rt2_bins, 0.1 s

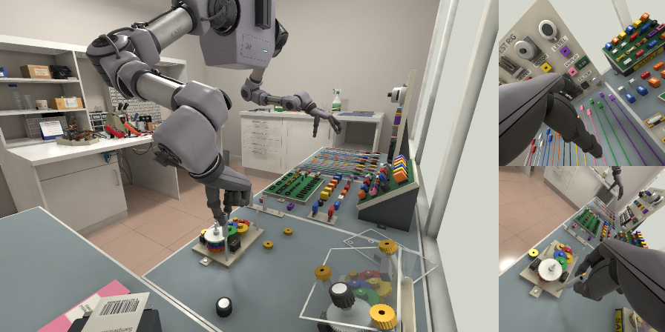R 293 -489 129, 2 0 -100, -1 100 0, 2, tips 14 34 124, 21 56 126, 5 45 63, -12 43 56, -28 40 51. L 290 320 189, 24 0 -97, -97 0 -24, 96, tips 15 12 123, 26 -105 124, 5 -106 125, -16 -106 122, -40 -102 103. Base. Camera 576 -824 391, -52 80 -31, 84 54 -1

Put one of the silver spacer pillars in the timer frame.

0 128 128 127 130 129 128 255 128 128 128 128 128 128 128 128 128 128 128 128 128 128 128 128 128 128 128 128 128 0 128 128 128 128 128 128 128 128 128 128 128 128 128 128 128 128 128 128
